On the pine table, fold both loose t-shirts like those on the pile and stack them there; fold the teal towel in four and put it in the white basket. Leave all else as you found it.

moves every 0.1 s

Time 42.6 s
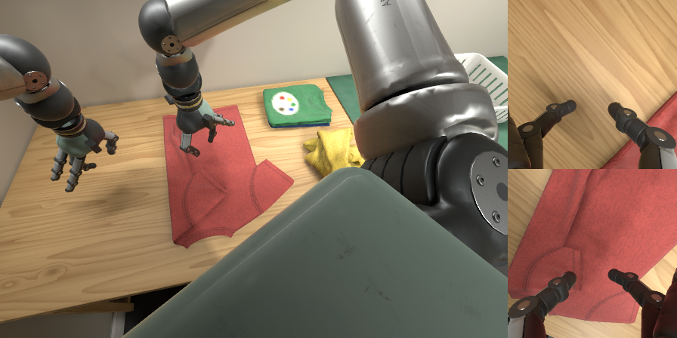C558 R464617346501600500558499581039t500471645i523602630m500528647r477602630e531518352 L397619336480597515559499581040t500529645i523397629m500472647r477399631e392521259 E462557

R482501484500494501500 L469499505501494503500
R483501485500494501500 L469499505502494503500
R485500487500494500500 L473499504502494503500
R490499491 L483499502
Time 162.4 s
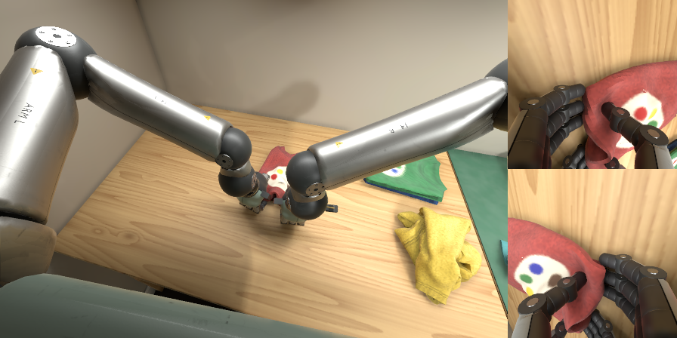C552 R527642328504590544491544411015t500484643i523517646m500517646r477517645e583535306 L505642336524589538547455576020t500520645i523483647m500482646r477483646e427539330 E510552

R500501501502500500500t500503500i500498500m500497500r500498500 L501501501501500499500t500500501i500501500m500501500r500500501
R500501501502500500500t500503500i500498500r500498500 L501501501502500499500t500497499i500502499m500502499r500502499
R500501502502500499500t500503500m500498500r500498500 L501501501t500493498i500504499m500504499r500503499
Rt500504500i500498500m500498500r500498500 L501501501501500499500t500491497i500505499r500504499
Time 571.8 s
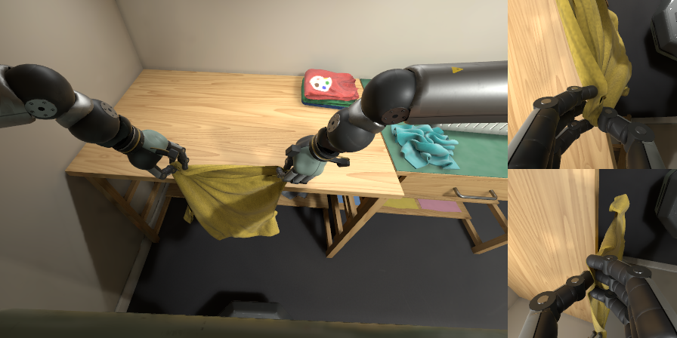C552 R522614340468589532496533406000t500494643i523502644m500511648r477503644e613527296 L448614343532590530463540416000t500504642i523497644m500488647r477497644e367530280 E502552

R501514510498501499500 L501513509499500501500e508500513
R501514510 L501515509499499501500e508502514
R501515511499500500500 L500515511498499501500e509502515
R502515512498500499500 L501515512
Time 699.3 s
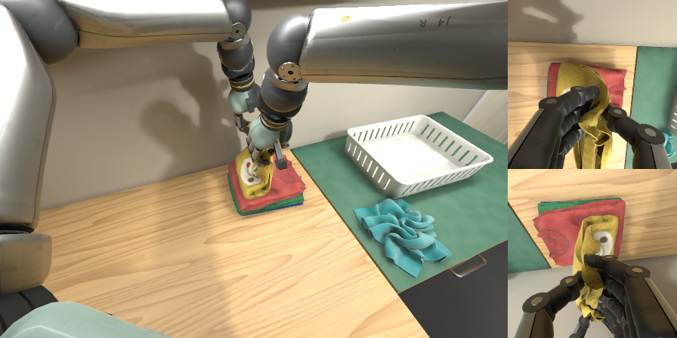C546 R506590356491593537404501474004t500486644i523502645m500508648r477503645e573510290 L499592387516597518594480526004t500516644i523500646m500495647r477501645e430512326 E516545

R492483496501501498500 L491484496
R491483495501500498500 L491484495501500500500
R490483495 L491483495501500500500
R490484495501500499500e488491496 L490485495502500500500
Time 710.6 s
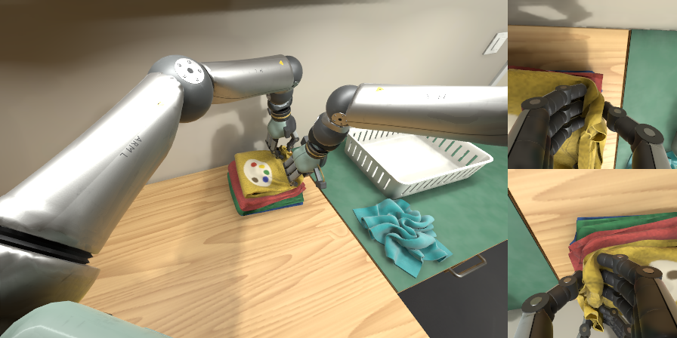C546 R534623367487595528404494473015t500483645i523515647m500516646r477515647e590529293 L526624397516598507595483526017t500517645i523484647m500483646r477484647e471537330 E516545

R502499499t500493500i500506500m500506500r500506500 L502499498t500507500i500494500m500495500r500493500
Rt500491500i500508500m500508500r500508500 Lt500508500i500492500m500493500r500492500
R500499499
Ri500504500
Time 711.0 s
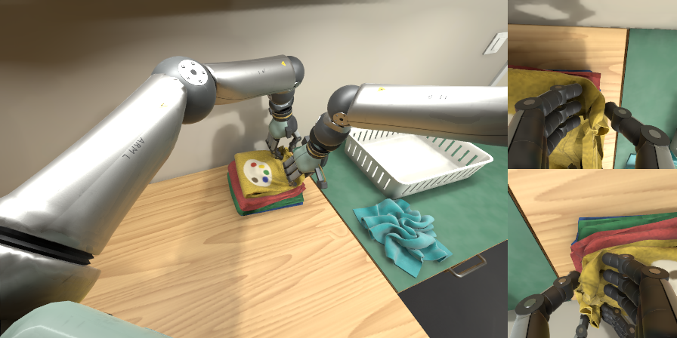C546 R535623367487595528404494473028t500476645i523522647m500522646r477522647e590529292 L527624397516599507595483526029t500524645i523477647m500477646r477477647e471537330 E516545

hold
hold
hold
hold
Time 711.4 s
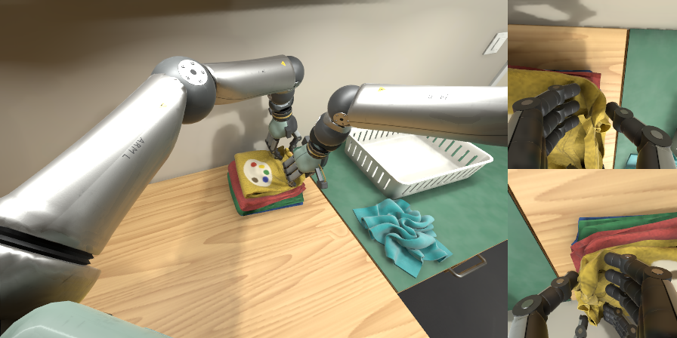C546 R535623367487595528404494473032t500474645i523524647m500524646r477524647e590529292 L527624397516598507595483526032t500525645i523476647m500476646r477476647e471537330 E516545

hold
hold
R499499499
hold
hold
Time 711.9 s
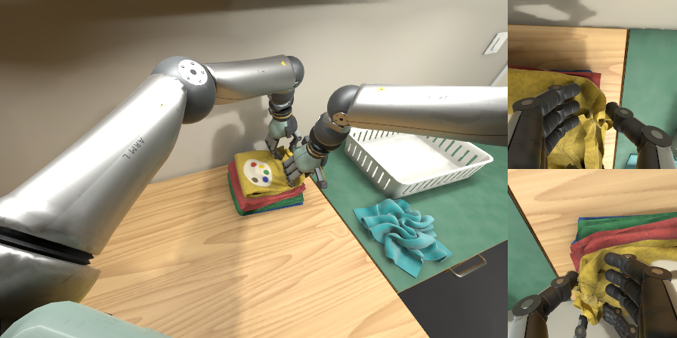C546 R535623367487595528404494473032t500474645i523524647m500524646r477524647e590529292 L527624397516598507595483526032t500525645i523476647m500476646r477476647e471537330 E516545

hold
hold
R506499501499501498500 L503498499501500498500
R512498503498501496500 L508497500502500496500
R514498503498500496500 L511498501502500495500
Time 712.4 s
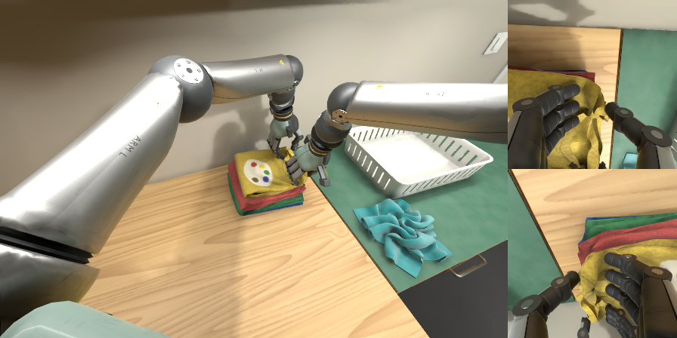C546 R538623368490596526403497474032t500474645i523524647m500524646r477524647e589528293 L530623397519598509594479526032t500525645i523476647m500476646r477476647e470537330 E516545

R515499503500500496500 L514499502502500495500
R516500503501500495500 L515500503501500496500
R516501503501500495500 L516501502501500496500
R515501503502500495500 L515502502502500495500
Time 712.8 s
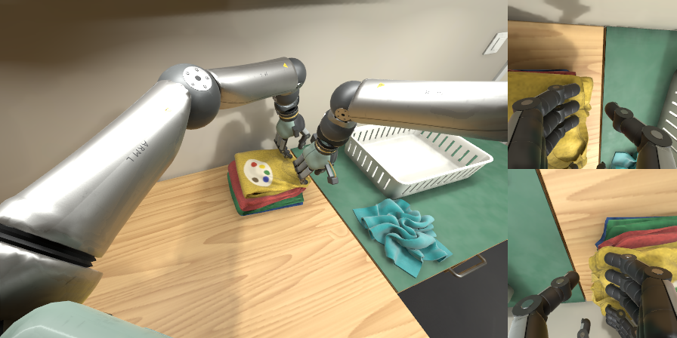C546 R544624369496596527403503474032t500474645i523524647m500524646r477524647e588527293 L536624399525596510593473525032t500525645i523476647m500476646r477476647e473540330 E516545

R513499503502500496500 L513500502502500495500
R510492500502500498500 L509492500502500496500
R507483497502500499500 L505483496503500496500
R500471492503500500500 L499471491503499498500
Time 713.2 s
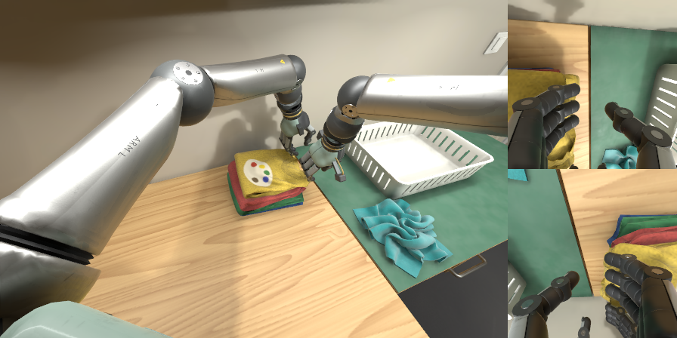C546 R549619369499595530404507474032t500474645i523524647m500524646r477524647e590525291 L540619399531594514591466524032t500525645i523476647m500476646r477476647e470539330 E516545

R494466489504500501500e507481489 L493465488502499499500
R494476492 L494476491
R498492496 L497492496501500500500
R500500500
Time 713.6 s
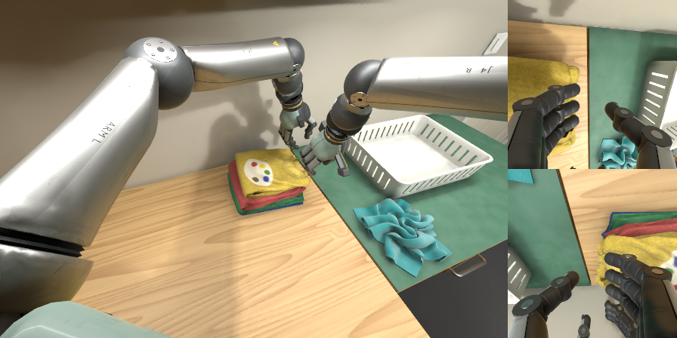C545 R548611367499594533404508475032t500474645i523524647m500524646r477524647e593519288 L539611397531593516591465524032t500525645i523476647m500476646r477476647e464532332 E516545

hold
hold
hold
R499498498 L499497497
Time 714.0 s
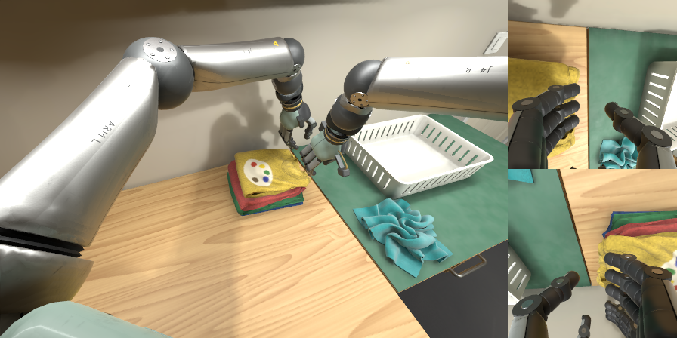C546 R547611367499594533404507475032t500474645i523524647m500524646r477524647e593519288 L539611397531594516591465524032t500525645i523476647m500476646r477476647e463531331 E516545

R499498498
L499499499
hold
L499499498
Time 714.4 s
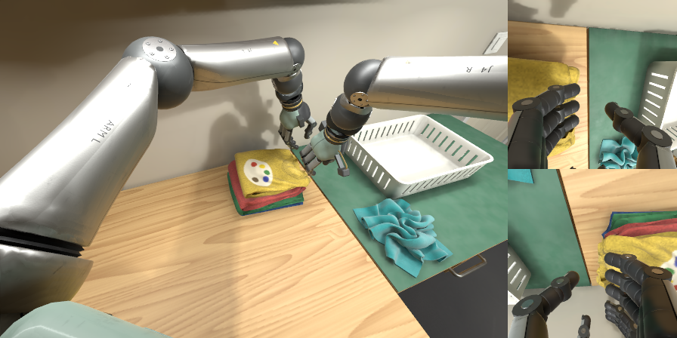C546 R547611367499594533404507475032t500474645i523524647m500524646r477524647e593519288 L539611397531594516591465524032t500525645i523476647m500476646r477476647e463531331 E516545

hold
B500499495
B502496482
B503492465
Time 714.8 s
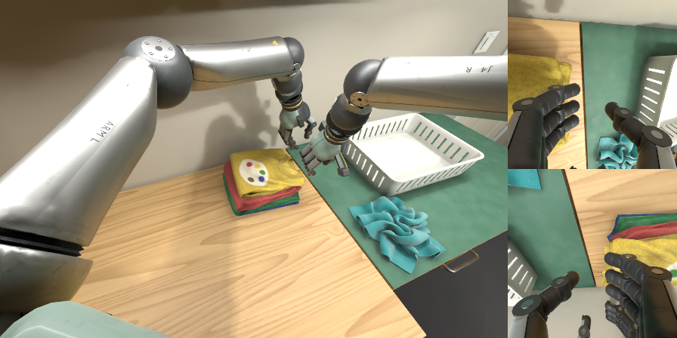C546 R548611367499594533404508475032t500474645i523524647m500524646r477524647e594519288 L539611397532593516590465524032t500525645i523476647m500476646r477476647e464531331 E516545

B504488451
B505486442
B506486440
B505487443
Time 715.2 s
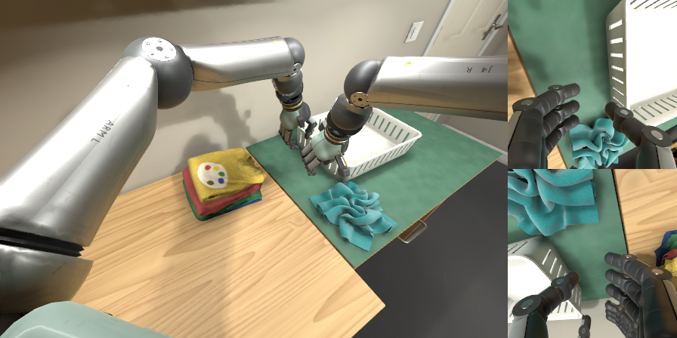C546 R547611367498594533404507475032t500474645i523524647m500524646r477524647e590519289 L539611397531594516591466524032t500525645i523476647m500476646r477476647e459531330 E516545

B504490454
B502494470
hold
hold
